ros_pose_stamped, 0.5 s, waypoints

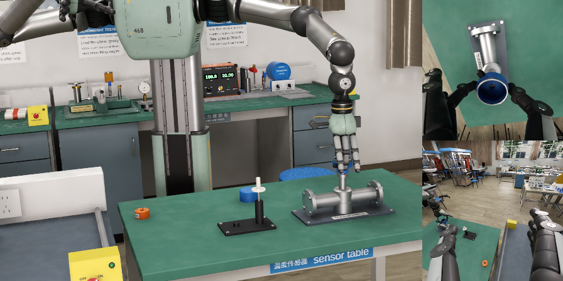R 508 -77 1427, 68 67 -29, 71 -70 7, 126, tips 0 -75 145, 23 74 147, 0 74 147, -23 74 147. L 466 656 960, -1 0 -100, -97 -24 1, 50, tips 0 34 145, 23 -92 138, 0 -34 146, -23 -89 140. Base. Camera 2205 686 1437, -95 -23 -23, -22 97 -5
right_pose: {position: {x: 0.5076, y: -0.0769, z: 1.4272}, orientation: {x: -0.732, y: -0.330, z: -0.559, w: 0.206}}
right_gripper: {position: 0.1261}
right_thumb: {thumb_x: 0.0000, thumb_y: -0.0753, thumb_z: 0.1451}
right_index: {index_x: 0.0230, index_y: 0.0736, index_z: 0.1467}
right_middle: {middle_x: 0.0000, middle_y: 0.0736, middle_z: 0.1467}
right_ring: {ring_x: -0.0230, ring_y: 0.0736, ring_z: 0.1467}
left_pose: {position: {x: 0.4661, y: 0.6561, z: 0.9605}, orientation: {x: 0.787, y: -0.617, z: -0.001, w: 0.003}}
left_gripper: {position: 0.0504}
left_thumb: {thumb_x: 0.0000, thumb_y: 0.0341, thumb_z: 0.1450}
left_index: {index_x: 0.0230, index_y: -0.0915, index_z: 0.1381}
left_middle: {middle_x: 0.0000, middle_y: -0.0340, middle_z: 0.1464}
left_ring: {ring_x: -0.0230, ring_y: -0.0894, ring_z: 0.1398}
base: {forward: 0.0000, left: 0.0000, turn_left: 0.000}

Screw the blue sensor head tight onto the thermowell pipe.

right_pose: {position: {x: 0.5072, y: -0.0769, z: 1.4273}, orientation: {x: -0.732, y: -0.330, z: -0.559, w: 0.206}}
left_pose: {position: {x: 0.4671, y: 0.6558, z: 0.9614}, orientation: {x: 0.347, y: -0.938, z: 0.003, w: 0.003}}
left_gripper: {position: 0.0355}
left_thumb: {thumb_x: 0.0000, thumb_y: 0.0162, thumb_z: 0.1410}
left_index: {index_x: 0.0230, index_y: -0.0821, index_z: 0.1435}
left_middle: {middle_x: 0.0000, middle_y: -0.0118, middle_z: 0.1406}
left_ring: {ring_x: -0.0230, ring_y: -0.0843, ring_z: 0.1424}
base: {forward: -0.0004, left: 0.0003, turn_left: 0.000}
